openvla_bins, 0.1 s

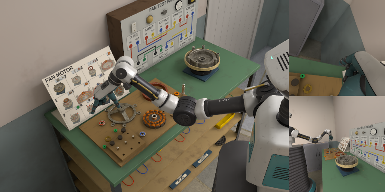R -172 56 1287, 2 76 65, -95 22 -24, 72, tips 15 -12 123, 15 106 124, 6 43 75, -10 40 66, -21 39 60. Base. Camera 1098, -4 -74 -67

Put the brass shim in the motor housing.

127 131 124 130 126 124 190 128 128 128 128 128 128 128 128 128 128 128 128 128 128 128 128 128 128
